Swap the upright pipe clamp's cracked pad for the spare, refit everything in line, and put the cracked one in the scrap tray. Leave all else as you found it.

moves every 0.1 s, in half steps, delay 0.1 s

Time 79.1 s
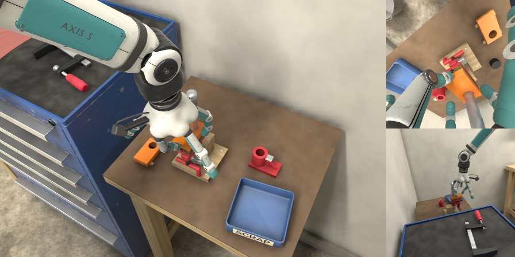C550 R488640358506599511550487586070t500493646i605466635m536550646r464550647l398467637e423511304

R504518506
R503508504
R500502500
hold
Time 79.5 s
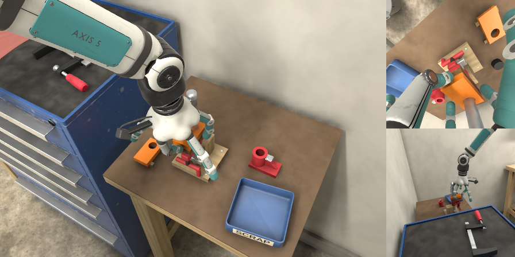C550 R489644359507599511550487586070t500493646i602467637m536550646r464550647l398467637e425513306

hold
Rm493490500r507490500
Rm492489501r508489501
Rm493490501r508489501
Rm493490500r507490500
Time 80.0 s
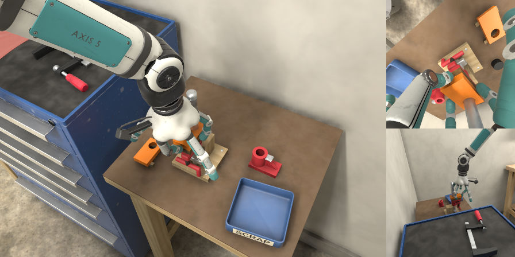C550 R489644359507599511550487586057t500493646i602467637m530542647r470542647l398467637e425513306

Rm493490499r508490499
Rm492490498r509489498
Rt500502499m490490498r510489497
Rt500504498
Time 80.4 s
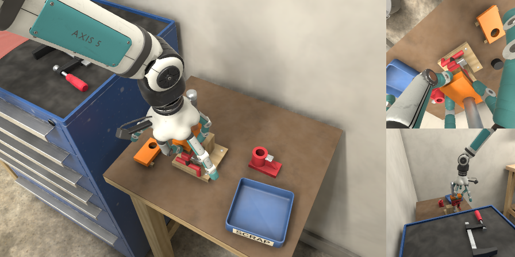C550 R489644359507599511550487586049t500492646i602467637m528535647r472535648l398467637e425513306

Rt500505498r509493498
Rt500506497m490493498
Rt500506497
hold
R500496496
R499482497503500499500
R499466497505500498500
R499444497
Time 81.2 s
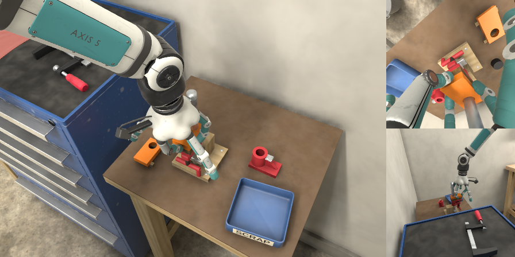C550 R489643359507599512550486586048t500493646i602467637m528535648r472534648l398467637e425512305

R499428497
R501422498
R501422498
R501422498
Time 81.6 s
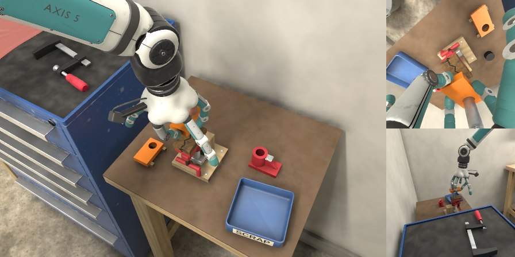C550 R489629359508599513550484585048t500494646i602467637m528535648r472534648l398467637e418507300

R499424497
R499432497
R499446497
R501470498
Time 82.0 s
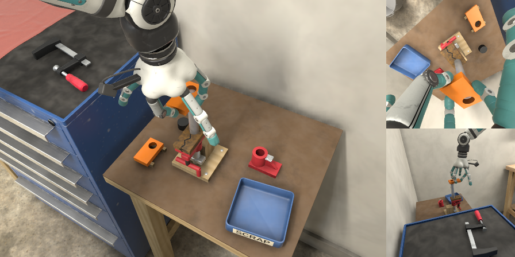C550 R489613359508599513550484585048t500493646i602467637m528535648r472534648l398467637e412504295

R501490498
hold
hold
R504498518500520500500
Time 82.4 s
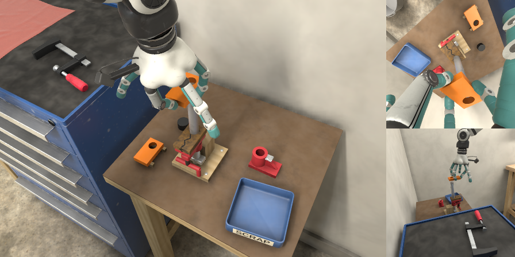C550 R489609359508599513550485585048t500493646i602467637m528535648r472534648l398467637e411503295

R513500540500542500500
R523502561500560500500
R529502572500572500500
R528502579500578500500
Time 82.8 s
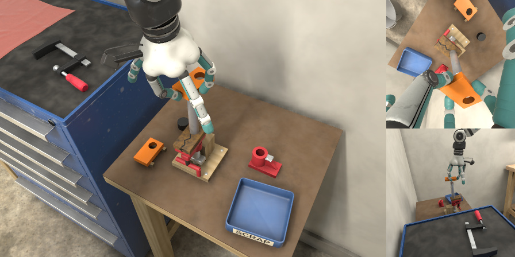C550 R492610367511599510571485568048t500493646i602467637m528535648r472534648l398467637e415506300

R530502580501580498500
R530502580501582498500
R531502580502584501500
R531504580502584501500
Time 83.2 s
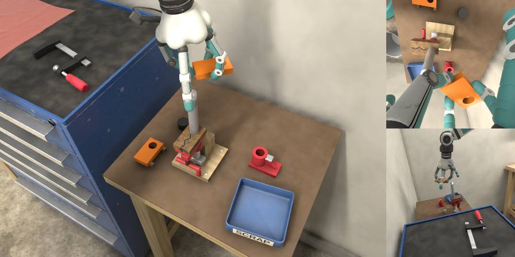C550 R499611385515599501598485516048t500493646i602467637m528535648r472534648l398467637e423515314

R530508578503580499500
R526528569501570498500
R522556555501558498500
R512590535503538499500
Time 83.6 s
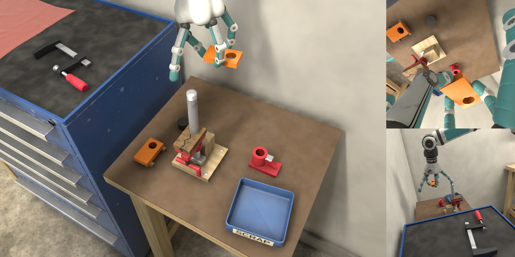C550 R505614402513599493590485458048t500493646i602467637m528535648r472534648l398467637e432533330

R504614515503516499500
R498626504503504499500
R496630500
R492632503
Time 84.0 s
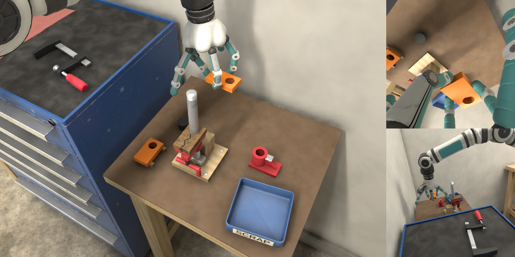C550 R507638408511599491581486443048t500493646i602467637m528535648r472534648l398467637e437548337

R487630504
R481620506
R480604508
R486574506
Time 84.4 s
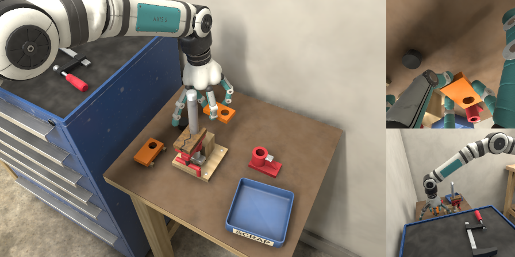C550 R504667409511599491581486443048t500493646i602467637m528535648r472534648l398467637e439561342

R493544501
R497520496
R499506497500500500500
Rt500499501
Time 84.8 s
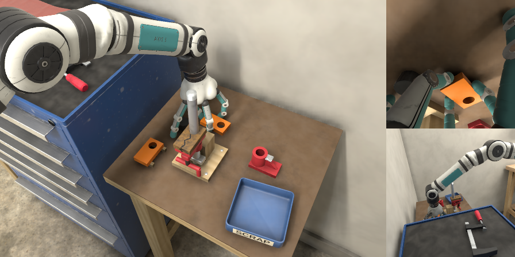C550 R502678410512599492581486443047t500495645i602467637m528535648r472534648l398467637e439567344

Rt500497501
Rt500496502m498500500r502500500
Rt500495502m509513501r491513501
Rt500494503m510514501r490514501
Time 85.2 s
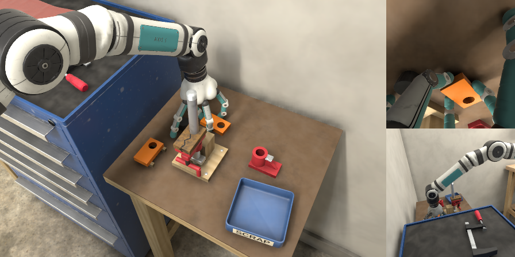C550 R502678410512599492581486443047t500494645i602467637m528535648r472534648l398467637e440568344

Rt500493504m510514501r490514501
Rt500491505m506508499r493510499
Rm501501499r498503499
Rt500491505m498497499r501499499
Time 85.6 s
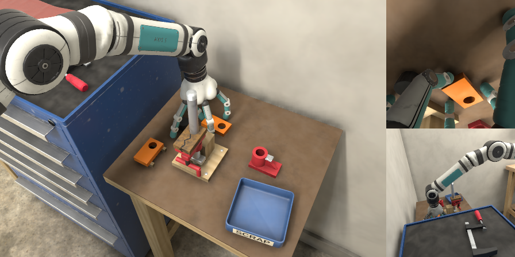C550 R502678410512599492581486443071t500495645i602467637m538550649r461549649l398467637e440568344

R500506496t500492505
Rr501498500
Rt500492505
Rt500491505
Rt500490505
hold
Rt500489504
R496494498t500488504
R493476501t500487504
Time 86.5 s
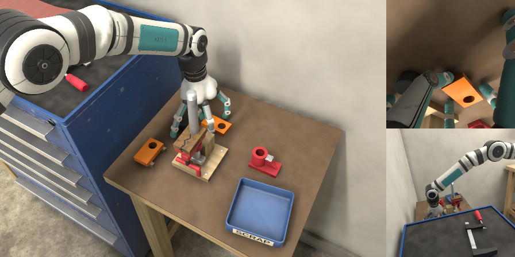C550 R502678410512599492581486443069t500494646i602467637m536547648r462548648l398467637e440568344

R492438503t500491503
R496398500t500503498m500500499r501500499
R497374496t500509497m500501499r501501499
R498370495t500510497m500502499r501501499
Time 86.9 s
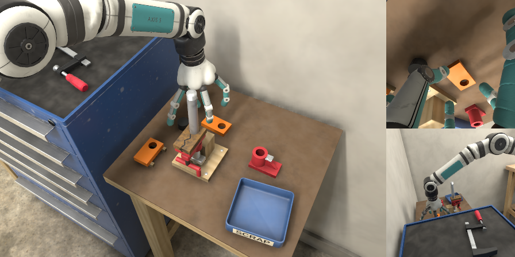C550 R501662411512599492581486443074t500485648i602467637m536547648r463548648l398467637e438559343

R500368496m500502499r501501499
R500368496500498500500t500503499
R496378482500486500500
R492392462499470502500
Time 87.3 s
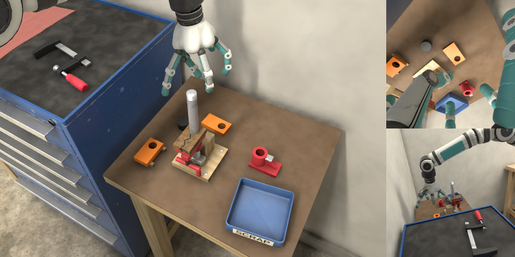C550 R501634411512599492582485445070t500493646i602467637m536549647r464549647l398467637e434545338

R487416440499450502500m500501500
R483442422500434500500
R479460411500426500500
R478466409499424502500
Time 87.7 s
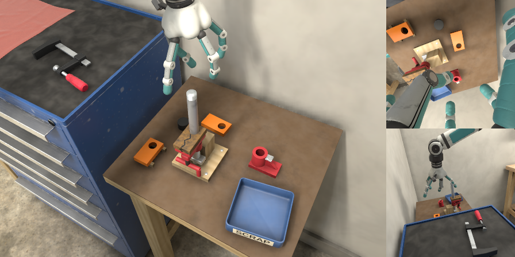C550 R497618397514599498597486482070t500493646i602467637m536549647r464549647l398467637e428526326

R480468410497424501500
R480468410497424501500
R480468410499422502500
R480470410499422502500
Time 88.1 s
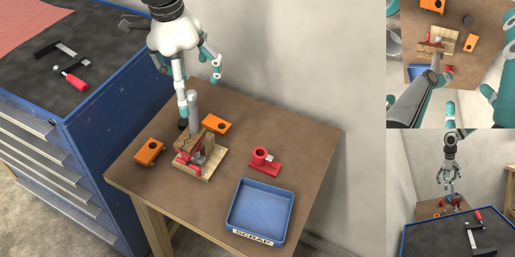C550 R493611378513599505591486539070t500493646i602467637m536549647r464549647l398467637e419511309

R482482415499426502500
R484502420497430501500
R487542440498448499500
R491584464500468500500
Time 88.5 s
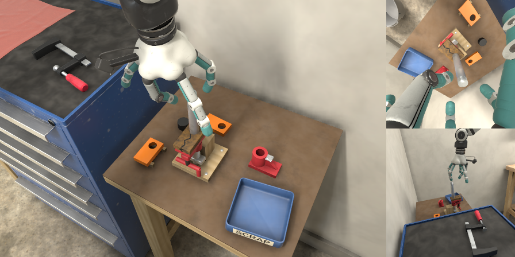C550 R489610361508599511558486580070t500493646i602467637m536549647r464549647l398467637e412504297

R496610482499484502500
R499618493
R499602497
R499574497
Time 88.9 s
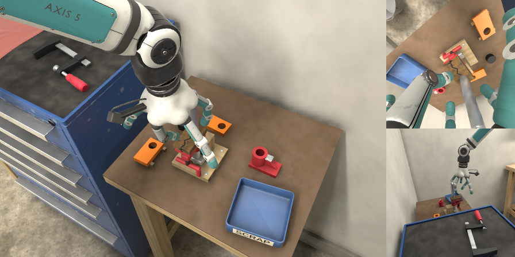C550 R488634358506599511550487586070t500493646i602467637m536549647r464549647l398467637e419508301

R499540497
hold
hold
R499498497
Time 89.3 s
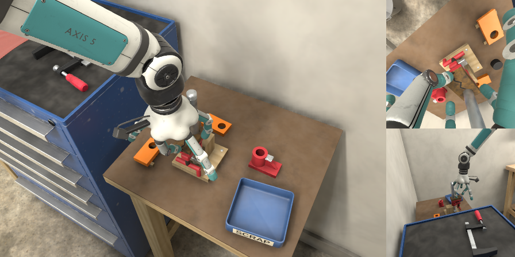C550 R488642358506599511550487586070t500493646i602467637m536549647r464549647l398467637e424511304

hold
R501504498
R500516500
R501526503
R504526506
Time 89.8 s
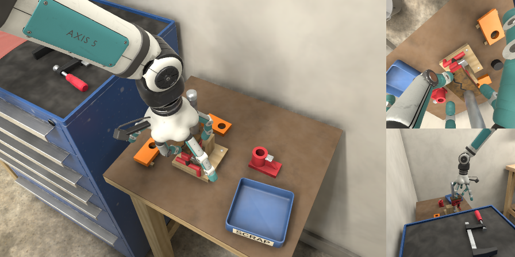C550 R488644358506599511550487586070t500493646i602467637m536549647r464549647l398467637e426513306

R504518506
R502508501
hold
R499498497
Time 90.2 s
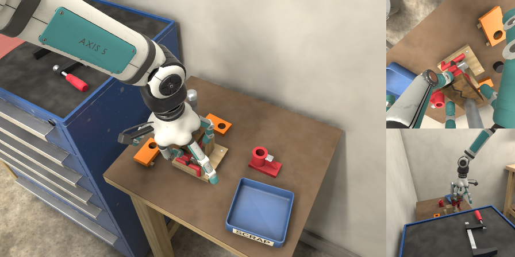C550 R489648359506599511550487586070t500493646i602467637m536549647r464549647l398467637e427514307

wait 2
Rm498497500r503497500
Rm492489500r508489500
Rm492489500
Rm492489500r508490500
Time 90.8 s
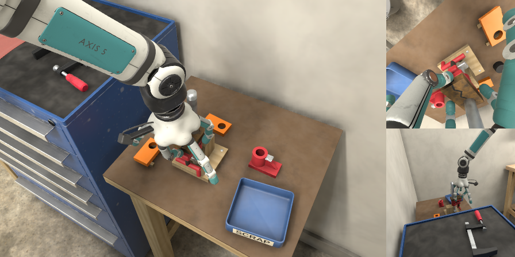C550 R489648359506599511550487586065t500493646i602467637m534547647r466546647l398467637e427514307

Rm493490500r507491500
Rm493491500r507491500
Rt500502499m492491499r508491500
Rt500503498r509492499
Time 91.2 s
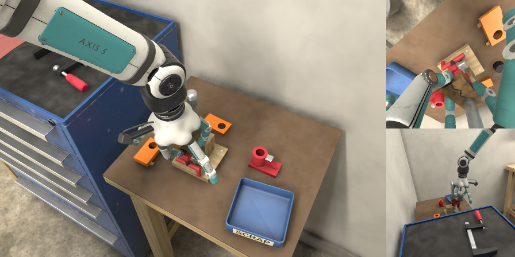C550 R489648359507599511550487586050t500492646i602467637m528536648r472536648l398467637e427514307

Rt500505497r508494499
hold
Rt500505497m492494499
hold
R499496497
R499480497501500498500
R501460498504500496500
R501436498
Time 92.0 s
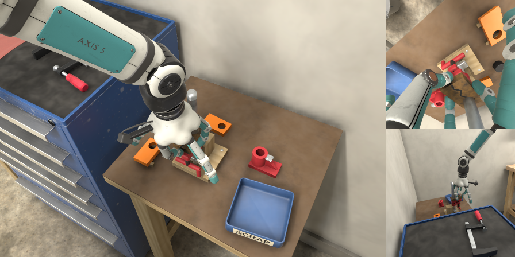C550 R489645359508599512550486586048t500494645i602467637m528535649r472535649l398467637e425512305

R499422497
R499416497
R501416498
R501416498
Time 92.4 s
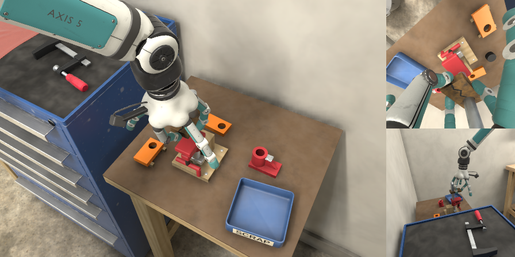C550 R489631359509599513550484585048t500494645i602467637m528535649r472535649l398467637e419508301

R499418497
R499428497
R501440498
R501466498
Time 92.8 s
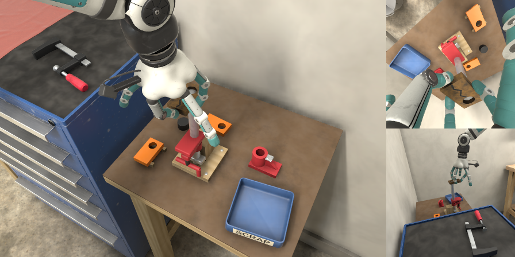C550 R489614359509599513550484585048t500494645i602467637m528535649r472535649l398467637e412504296

R501488498
hold
hold
R510496489500508500500
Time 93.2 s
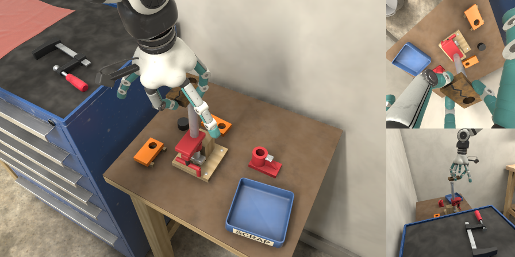C550 R489610359508599513550484585048t500494645i602467637m528535649r472535649l398467637e411503295

R522494482502514501500
R532508476502516501500
R538528472500516500500
R551548465500518500500
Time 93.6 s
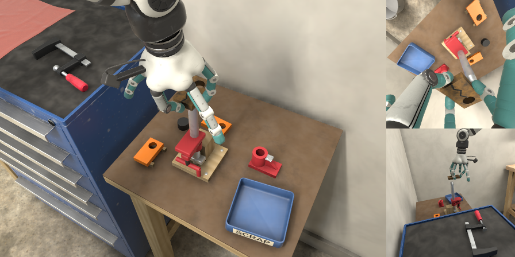C550 R493610356509599513557484581048t500494645i602467637m528535649r472535649l398467637e413504295

R561562459501520498500
R569572452501522498500
R572574451501524498500
R572576449501524498500
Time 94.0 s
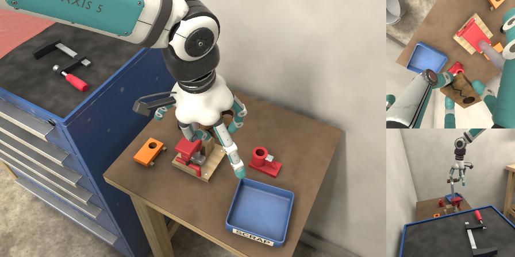C550 R507623348511599511568484572048t500494645i602467637m528535649r472535649l398467637e424509297

R570578450501524498500
R563584455501524498500
R555590462501524498500
R538596472501524498500
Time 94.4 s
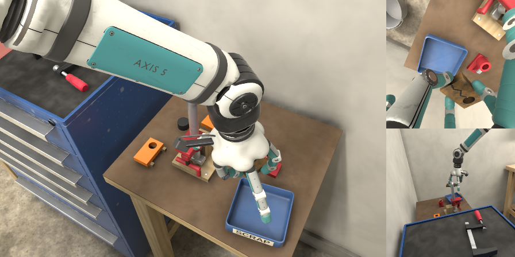C550 R522641338513599510580484558048t500494645i602467637m528535649r472535649l398467637e439519298

R522596482501524498500
R508578493499518497500
R501554498499512497500
R497526501
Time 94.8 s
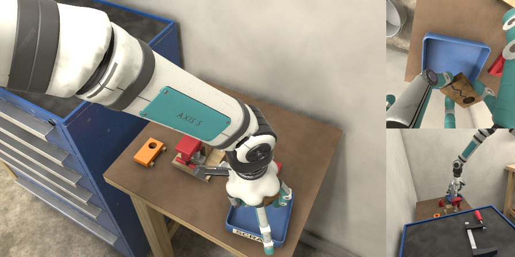C550 R528661334515599507588484544048t500494645i602467637m528535649r472535649l398467637e450530301

hold
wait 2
R498498499
hold
R497498501
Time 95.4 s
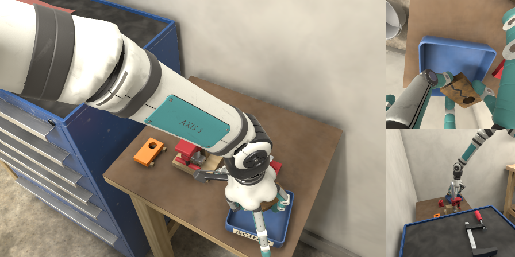C550 R528665334516599507589483542048t500494645i602467637m528535649r472535649l398467637e451532302

hold
hold
hold
R500516496500502500500
R502536492499506502500
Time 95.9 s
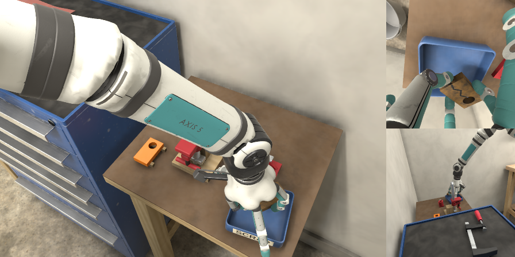C550 R528665334516599507589483542048t500494645i602467637m528535649r472535649l398467637e451532302

R503546495
R501544498
R498534499
R496524498
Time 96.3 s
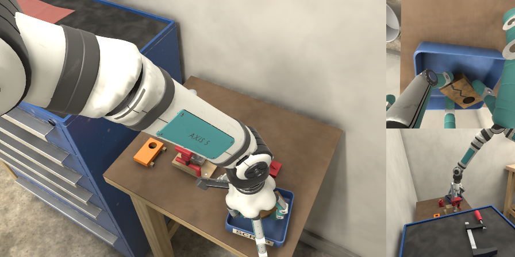C550 R529674333515599506591484539048t500494645i602467637m528535649r472535649l398467637e455537303

R498512499
Rt500499501
Rt500498502
Rt500497503
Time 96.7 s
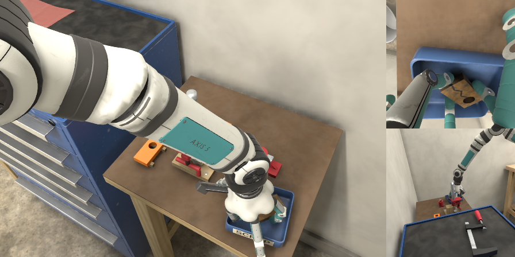C550 R528677333515599506590484539047t500495644i602467637m528535649r472535649l398467637e456539304

Rt500496503m507510500r493510500
Rt500496504m510514501r490514501
Rt500495504m510514501r490514501
Rt500493504m509512499r491512499
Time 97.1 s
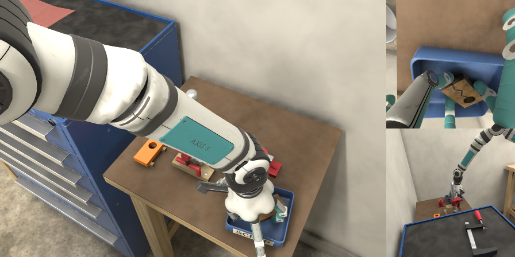C550 R528677333515599506591484539057t500495645i602467637m532541649r468542649l398467637e456539304

Rt500491503m502503499r498503499
Rt500489502m499499499r501499499
Rt500488502m497495500r503495500
Rm496494500r504494500
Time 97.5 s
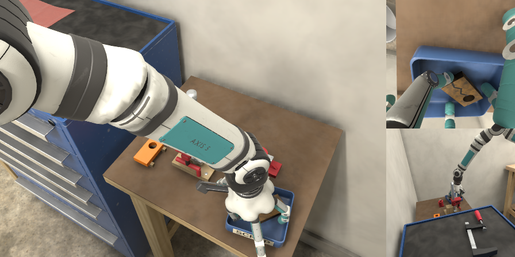C550 R529677333515599506590483539072t500494646i602467637m538549649r462550649l398467637e456539304

Rt500491504m496494500r504494500
Rt500496504m498497500r502496500
Rt500504501m501501500r499501500
Rt500510498m502503500r498503500
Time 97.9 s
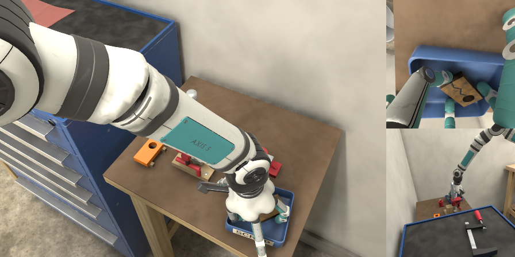C550 R529677333515599506590483539063t500492644i602467637m534543649r466544649l398467637e456539304

Rt500510497m502503500
R499498497t500506499
R497474496t500495504
R495448497t500486507r499501500
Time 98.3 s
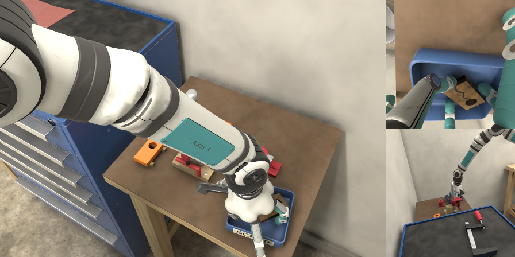C550 R528678333515599506590484539063t500502642i602467637m536546649r464546649l398467637e456540304

R487440498502498501500t500489505m500501500r499502500
R477448497500496500500t500496501m500502499r500502499
R447472494500490500500t500502498m500503499r500502499
R418492495500482500500m500502498r500502498
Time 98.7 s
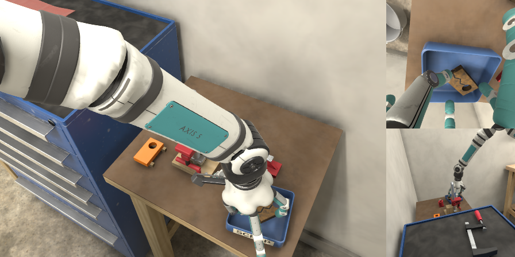C550 R526667333515599507590484541069t500491648i602467637m536547649r464548649l398467637e451531302

R391502495499478502500m500502499
R377504495499476502500r500501499
R374506497499474502500
R376506507499472502500
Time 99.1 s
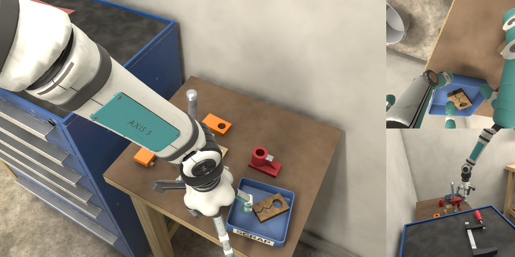C550 R504666332513599509582484554069t500494646i602467637m536549647r464549647l398467637e441522301

R385506534499470502500
R395506562498472504500
R411506585498472504500
R424506598501472503500
